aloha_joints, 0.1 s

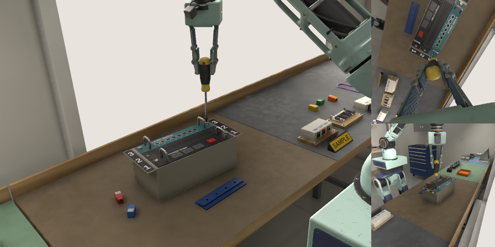R joints -8 48 -42 60 32 82 24, 635 -123 294, 1 2 -100, 79 61 2, 31. Torso joints 451. Base. Camera -154 602 639, 70 -57 -44, -65 -76 -6
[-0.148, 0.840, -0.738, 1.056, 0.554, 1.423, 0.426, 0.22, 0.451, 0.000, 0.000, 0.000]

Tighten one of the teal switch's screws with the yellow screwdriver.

[-0.189, 0.879, -0.825, 1.047, 0.608, 1.442, 0.923, 0.00, 0.451, 0.000, 0.000, 0.000]
